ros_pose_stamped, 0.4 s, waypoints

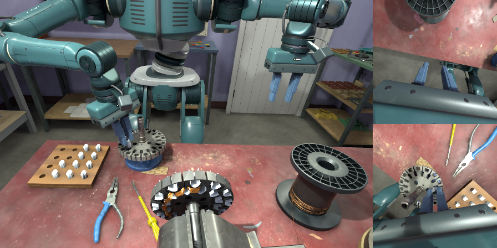R 398 -65 102, -2 17 -99, 79 -60 -12, 11. L 332 341 206, -1 1 -100, 0 -100 -1, 33. Base. Camera 844 77 432, -85 3 -53, 0 100 4
right_pose: {position: {x: 0.3985, y: -0.0648, z: 0.1017}, orientation: {x: -0.895, y: -0.438, z: -0.026, w: 0.082}}
right_gripper: {position: 0.0108}
left_pose: {position: {x: 0.3320, y: 0.3405, z: 0.2062}, orientation: {x: -1.000, y: 0.001, z: 0.005, w: 0.004}}
left_gripper: {position: 0.0330}
base: {forward: 0.0000, left: 0.0000, turn_left: 0.000}

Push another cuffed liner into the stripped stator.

right_pose: {position: {x: 0.3990, y: -0.0666, z: 0.0954}, orientation: {x: -0.897, y: -0.435, z: -0.019, w: 0.072}}
right_gripper: {position: 0.0067}
left_pose: {position: {x: 0.3324, y: 0.3406, z: 0.2067}, orientation: {x: -1.000, y: 0.001, z: 0.002, w: 0.009}}
base: {forward: 0.0000, left: -0.0002, turn_left: 0.000}
